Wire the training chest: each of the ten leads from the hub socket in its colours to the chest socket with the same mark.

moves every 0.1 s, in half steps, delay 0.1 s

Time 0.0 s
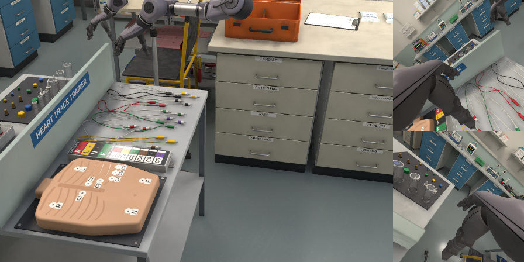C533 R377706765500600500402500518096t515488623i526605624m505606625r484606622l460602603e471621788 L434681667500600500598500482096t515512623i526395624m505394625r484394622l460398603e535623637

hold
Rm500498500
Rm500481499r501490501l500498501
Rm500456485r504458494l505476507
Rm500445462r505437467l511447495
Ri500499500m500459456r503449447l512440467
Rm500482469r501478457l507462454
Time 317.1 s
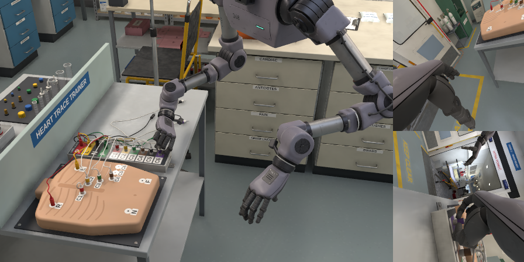C533 R464747585456572447546467417003t515533608i522560610m505544569r488541561l473539556e535688670 L548723489500600500582500558096t515512623i526395624m505394625r484394622l460398603e640665540

Rt500497500i500503500m500499505r500499506l500499503
Rm500501504r500500504
R500500498502500502500
R504496502504500504500m500501503r500500501
R510488505506500506500t500499500m500501502r500500499
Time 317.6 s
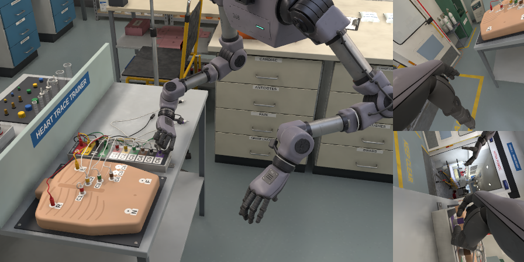C533 R464747585455572447546468417011t515528608i522565610m505544575r489540569l473538559e535687670 L548724490500600500582500558096t515512623i526395624m505394625r484394622l460398603e640665540

R519478517513500509500m500501500
R524470530517502509500m500500498r500500498
R520476555516510497500r500500498
R509488578513516483500
R498496590508520473500
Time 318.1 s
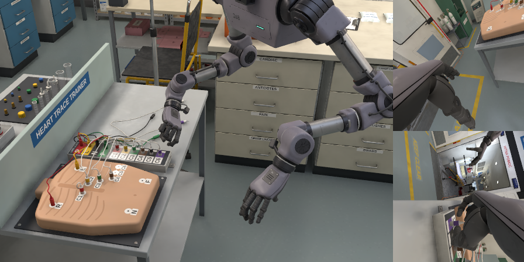C533 R469742594452577458543478412011t515528608i522565610m505544575r489540567l473538559e545684672 L548723489500600500582500558096t515512623i526395624m505394625r484394622l460398603e640665540

R496500592506522470500
R496504594506522468500
R496504592506522470500
R496506594506522470500
R496506592506522470500
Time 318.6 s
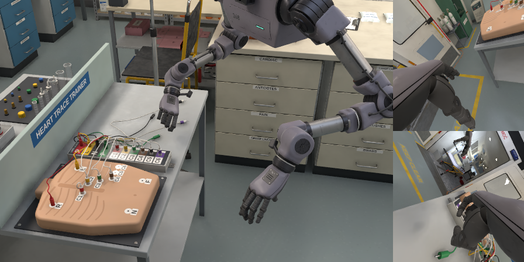C533 R468742620469590471518475405011t515528608i522564610m505544574r489540566l473538559e539676698 L548723489500600500582500558096t515512623i526395624m505394625r484394622l460398603e640664540

R496508594506522468500
R496508592506522468500
R496508592506522468500
R496508592506522470500
R496508594506522470500
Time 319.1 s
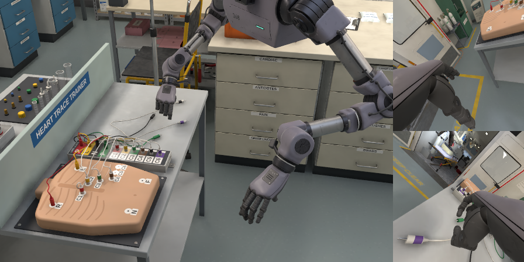C533 R469745645492598479491479403011t515528608i522564610m505544574r489540566l473538559e523659721 L548723489500600500582500558096t515512623i526395624m505394625r484394622l460398603e640665540

R496510592506522468500
R496512596506522468500
R496512594506522468500
R498512594506522468500
R496510592506522468500
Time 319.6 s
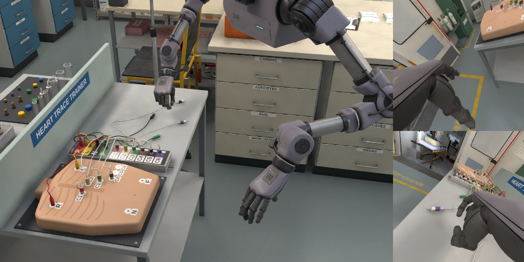C533 R469747670516597484467490406011t515528608i522564610m505544574r489540566l473538559e503638732 L548724489500600500582500558096t515512623i526395624m505394625r484394622l460398603e640665540

R496510594506522468500
R498512590504522468500
R499514582504520472500
R499512574504518474500
R499508550505512482500
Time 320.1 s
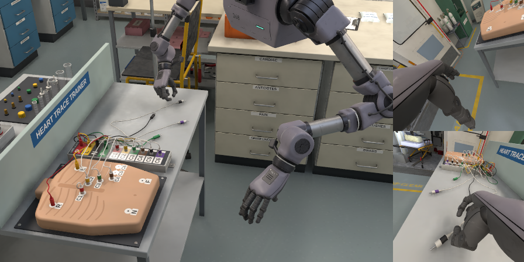C533 R469750693539590482449505414011t515528608i522564610m505544574r489540566l473538559e496635732 L548723489500600500582500558096t515512623i526395624m505394625r484394622l460398603e640665540

R500506532503506488500
R499504514
hold
R500500500
R502500500500502500500
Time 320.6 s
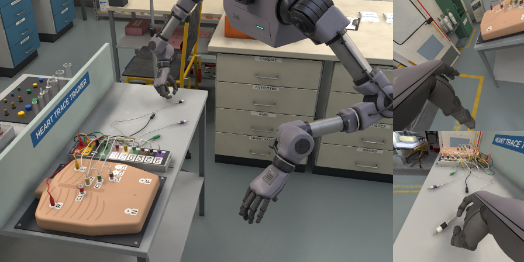C533 R469751699545588482446510416011t515528608i522564610m505544574r489540566l473538559e496637731 L548723489500600500582500558096t515512623i526395624m505394625r484394622l460398603e640665540

R500500500
R500500500500500500500
hold
R502500500500496500500
R502502500500492500500
R504502496500486500500
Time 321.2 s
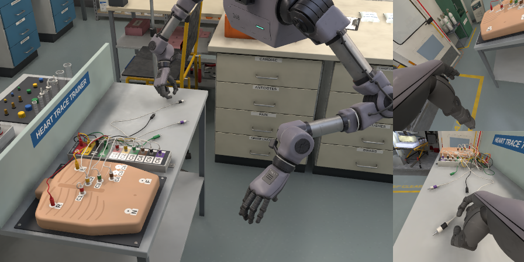C533 R469751699545587482446510416011t515528608i522564610m505544574r489540566l473538559e496637731 L548723489500600500582500558096t515512623i526395624m505394625r484394622l460398603e640665540

R506504494500478500500
R510504493500472500500
R512504493500468500500
R512504493500464500500
R511506491500464500500
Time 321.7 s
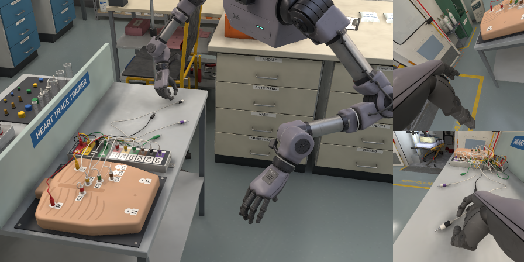C533 R471752698548587492465510407011t515528608i522564610m505544574r489540566l473538559e497641730 L548723489500600500582500558096t515512623i526395624m505394625r484394622l460398603e640665540

R511506491500464500500
R513506491500466500500
R514506493500466500500
R514506493500466500500
R510506493500470500500
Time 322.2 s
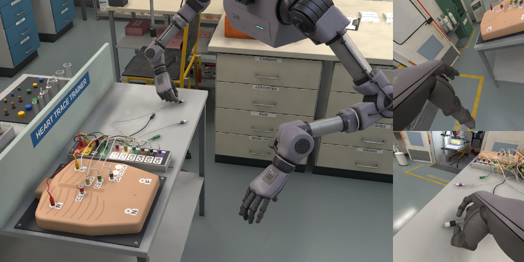C533 R474754697548588507496510401011t515528608i522564610m505544574r489540566l473538559e499647727 L548723489500600500582500558096t515512623i526395624m505394625r484394622l460398603e640665540

R510508493502474500500
R506516498502484500500
R504522500500492500500
R502524500
R502518498
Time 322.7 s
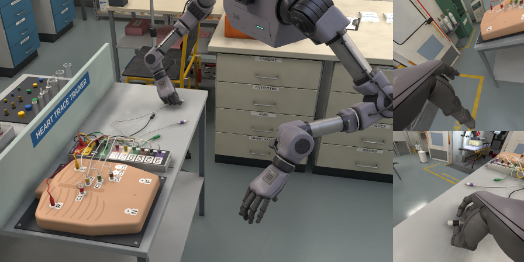C533 R476757696545588516515510402011t515528608i522564610m505544574r489540566l473538559e501655722 L548723489500600500582500558096t515512623i526395624m505394625r484394622l460398603e640665540

R502510500
Ri500501501
Rt500503501i500497501
Rt500505501i500496501
R500506500
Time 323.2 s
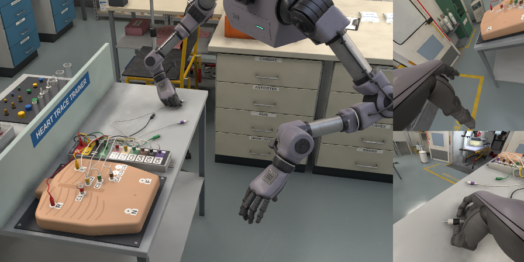C533 R477759696545588516516510402010t516529608i522563609m505544574r489540566l473538559e502657721 L548724489500600500582500558096t515512623i526395624m505394625r484394622l460398603e640665540

Ri499496500
Rt499502500i500496500
Ri500496500
Rt499502501i500501501
R502504500t499501500i500498500r500500499
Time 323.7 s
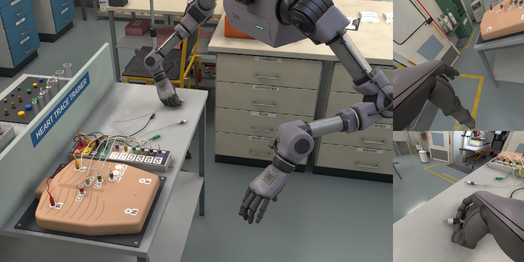C533 R476759696545588516516510402003t517532608i522557609m505544574r489540566l473538559e502657721 L548724490500600500582500558096t515512623i526395624m505394625r484394622l460398603e640665540

Rt500505498i500495498m500500497r500500497l500500498
Rt500507497i500492496
Rm500500497r500500497l500500497
Rt500507498m500500497r500500497
Rm500500497r500500497l500500498
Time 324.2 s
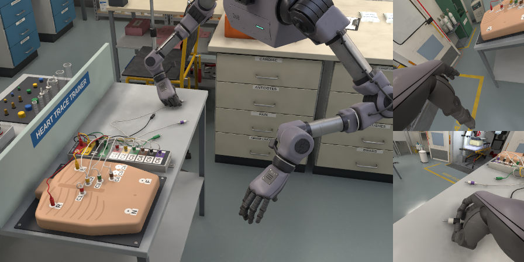C533 R477759696545588516516510402001t517534607i522556608m505544571r489540563l473538557e502657721 L548724489500600500582500558096t515512623i526395624m505394625r484394622l460398603e640665540

Rm500500497r500500497l500500498
hold
R500498500t500511496i499490495m500500497r500501497l500501498
R500488500t500512496i499489495m500500497l500501498
R496472496t501512495m500500497r500501498l500501498
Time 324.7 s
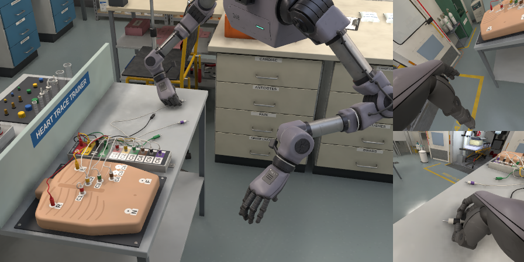C533 R477759696545588517516510402001t515534608i522555608m505544566r488540558l473538554e502657721 L548724489500600500582500558096t515512623i526395624m505394625r484394622l460398603e640665540

R489454489498500502500t502509496i499492496m500500497r500501498l500501498
R474446472495498508500t502505498i500495498m500501498l500501498
R457446451491496513500m500501498r500501499
R444450436487496517500t502507497i499494497r500502499l500501499
R437450428485498519500t502506498i500495498
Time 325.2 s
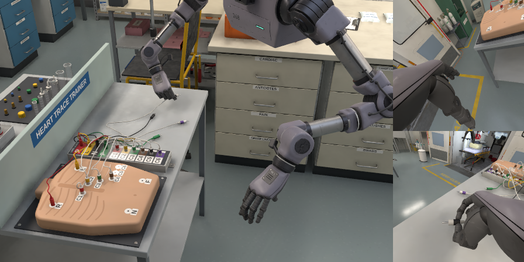C533 R469747689539591514517507402001t514534608i522555609m505545563r488542556l472540551e496645727 L548724489500600500582500558096t515512623i526395624m505394625r484394622l460398603e640665540

R437452428487498519500t502507497i500494497
R439454428487496519500t502508496i499493496
R445458421485496519500t502507497i500494497
R452464417485496519500
R458468411483496521500t502506498i500495498
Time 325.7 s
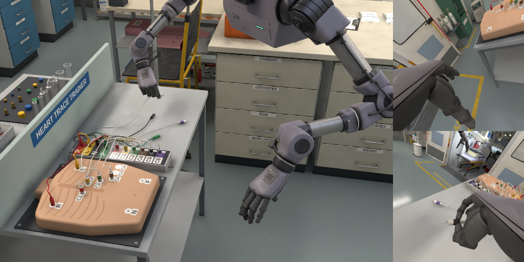C533 R453735668522598503520499402001t515534608i522555609m505545562r488543555l472540551e487639727 L548724489500600500582500558096t515512623i526395624m505394625r484394622l460398603e640665540

R466474408483496523500t502507497i500494497
R472478402483496523500t501506497i499495497
R475482397483496523500
R477484399483496523500
R477484397484496525500
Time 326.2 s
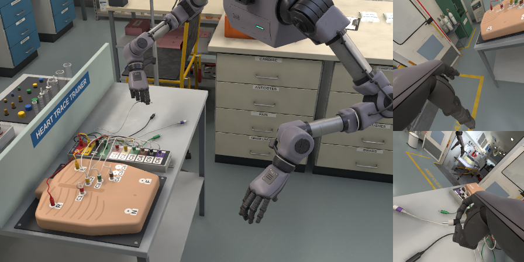C533 R444729643502599489525489404001t514534608i522555609m505545562r488543555l472540551e491652721 L548723489500600500582500558096t515512623i526395624m505394625r484394622l460398603e640665540

R477484399486496525500t502507497
R477484399483496523500
R478484401483496523500
R477486399483496523500
R479486397485496523500
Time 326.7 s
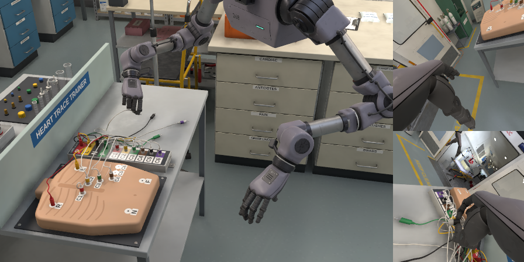C533 R437724615482595475532482407001t514534608i522555609m505545562r488543555l472540551e498674701 L548724490500600500582500558096t515512623i526395624m505394625r484394622l460398603e640665540

R479490399485496523500
R479494399487496521500
R481498399487496519500
R483500399487496517500t502508497i500494497
R483506395489496517500t502506498i500495498
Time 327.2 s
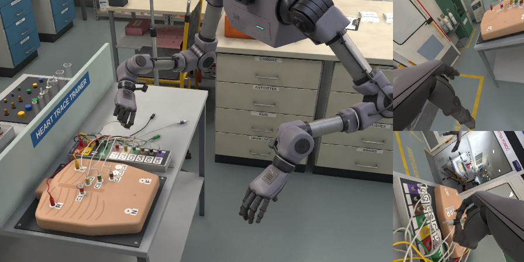C533 R431722588466586462539477411001t514534608i522555609m505545562r488543555l472540551e503687672 L548723489500600500582500558096t515512623i526395624m505394625r484394622l460398603e640665540

R485508395491498517500t502508497i500494497
R487510397491498515500t502509496i500493496
R487512399491498515500t502510495i500491495
R485514401491498515500t502511494i499490494
R488522415491498513500t502513494i499489494
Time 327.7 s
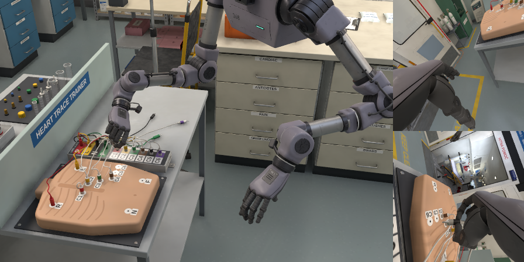C533 R426725560456577454545475414001t514534608i522555609m505545562r488543555l472540551e504688644 L548724489500600500582500558096t515512623i526395624m505394625r484394622l460398603e640665540

R492538444495498508500i499489493
R496544474t503513494
R499536492
R500522500t503511495i499491495
Rt503507497i500494497
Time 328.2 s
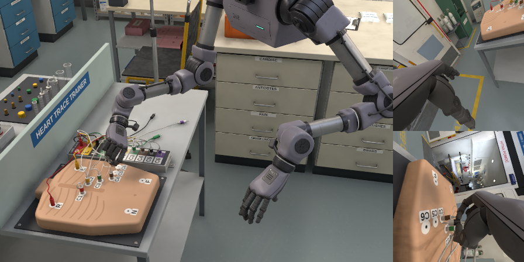C533 R425733549453573451547475416000t513534608i522555609m505545562r488543555l472540551e501686633 L548723489500600500582500558096t515512623i526395624m505394625r484394622l460398603e640665540

Rt503505498i500495498
hold
Rt502506497
hold
hold
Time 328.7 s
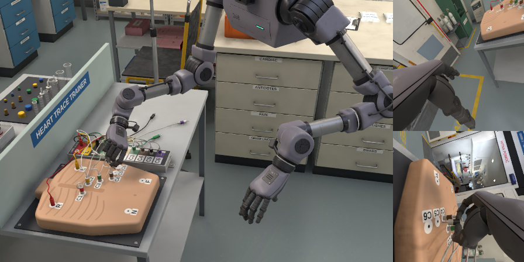C533 R425734549452573451547475416001t515533609i522555609m505545562r488543555l472540551e501686633 L548723489500600500582500558096t515512623i526395624m505394625r484394622l460398603e640665540

R502508500494500496500
R504514500488500493500
R502516498
R497510492
R497508490
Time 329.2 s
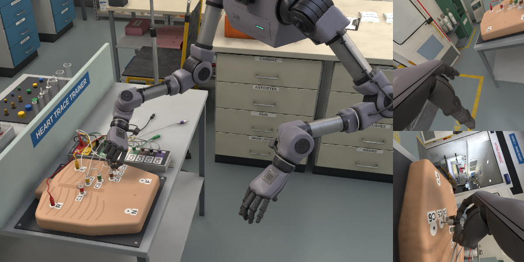C533 R425736549455572447546469417001t515533609i522555609m505545562r488543555l472540551e499686635 L548724490500600500582500558096t515512623i526395624m505394625r484394622l460398603e640665540

R498508494500500498500
R504506502
R509504509i500494496
R511504513t502508497i500493496
R511504513t502510496i499492495
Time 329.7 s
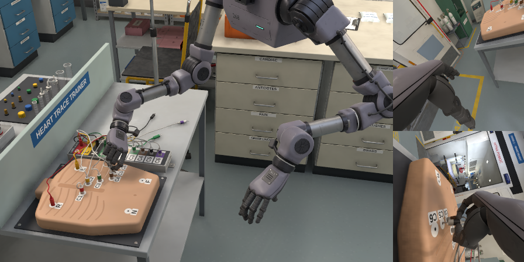C533 R426737549455572447546468417001t514533608i522555609m505545562r488543555l472540551e499685634 L548723489500600500582500558096t515512623i526395624m505394625r484394622l460398603e640665540

R511502511t503508496i500494496
R511502511t503510496i499492496
R507502510t503511495i499491495
Rt504513494i499489494
Rt504515493i499487492
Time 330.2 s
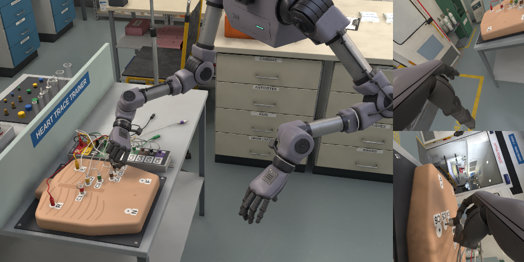C533 R427737551455572447546468417001t513534608i522555609m505545562r488544555l472540551e501686637 L548723489500600500582500558096t515512623i526395624m505394625r484394622l460398603e640665540

hold
Rt505518491i499485490m500500501r500499501
R500506502t506525484i498478483l500500501
R500512502t507527482i498476481
R500518504498500498500t508527482
